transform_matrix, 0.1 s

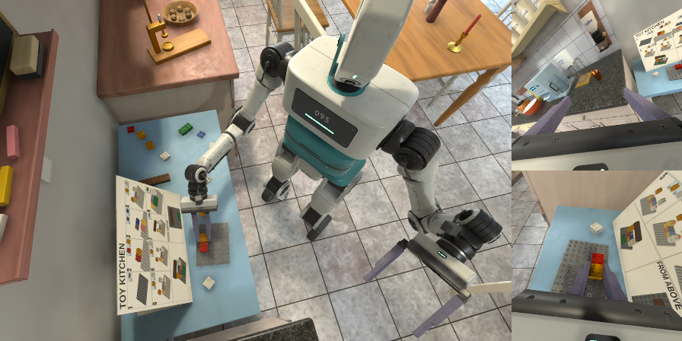R 568 -116 38, 47 52 -71, 74 -67 0, 30. L 397 406 406, 92 -13 -37, -30 -85 -43, 128. Base. Camera 626 170 1078, -35 -29 -89, -68 73 3
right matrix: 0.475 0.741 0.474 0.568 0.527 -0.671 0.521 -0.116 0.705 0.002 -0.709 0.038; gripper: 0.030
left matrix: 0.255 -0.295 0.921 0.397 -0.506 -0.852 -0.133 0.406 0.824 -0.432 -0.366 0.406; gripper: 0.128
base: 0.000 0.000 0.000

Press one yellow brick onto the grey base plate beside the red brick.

right matrix: 0.480 0.735 0.479 0.569 0.523 -0.678 0.517 -0.115 0.705 0.002 -0.709 0.038; gripper: 0.000
